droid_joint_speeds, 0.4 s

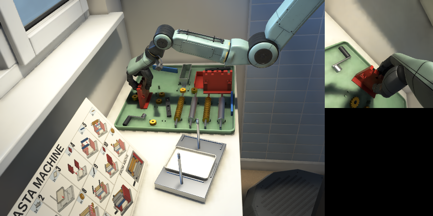R joints -45 26 80 -10 -68 -4, 577 454 83, 16 -15 -98, 70 71 0, 18, tips 20 37 148, 31 74 150, 8 74 150, -14 49 80. Torso joints 688. Base. Camera -371 912 720, 70 -40 -59, -56 -82 -11

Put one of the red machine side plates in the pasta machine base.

[0.00, 0.00, 0.02, 0.00, -0.01, -0.01, 1.00, 0.000, 0.009, 0.000, 0.000, -0.008, -0.001, 0.000, -0.007, 0.001, 0.000, 0.000, 0.000, 0.000, 0.000, 0.000, 0.000]
